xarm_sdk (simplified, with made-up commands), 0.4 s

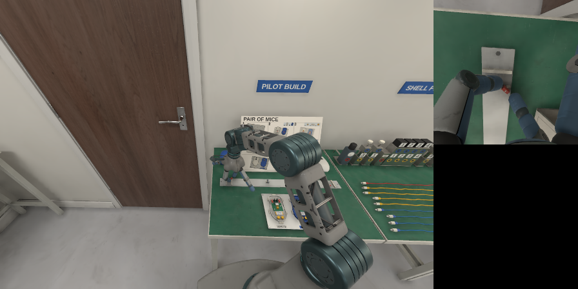R 549 -5 27, 0 0 -100, 63 -78 0, 20, tips 0 -19 158, 124 0 138, 0 20 158, -124 0 138. Base. Camera 24 151 703, 76 -11 -64, -15 -99 0
arm.set_servo_cartesian([549.0, -5.4, 26.8, 179.9, -0.2, 39.0])
arm.set_gripper_position(106)
arm.move_thumb(0.0, -19.2, 157.6)
arm.move_index(124.0, 0.0, 138.2)
arm.move_middle(0.0, 19.8, 157.8)
arm.move_ring(-124.0, 0.0, 138.2)
base.move(0.0, 0.0, 0.0)

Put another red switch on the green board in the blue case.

arm.set_servo_cartesian([549.0, -5.5, 26.9, 179.9, -0.2, 39.0])
arm.set_gripper_position(0)
arm.move_thumb(0.0, -9.7, 157.7)
arm.move_index(123.7, 0.0, 138.7)
arm.move_middle(0.0, 10.1, 157.9)
arm.move_ring(-123.4, 0.0, 138.0)
base.move(0.1, 0.0, 0.0)
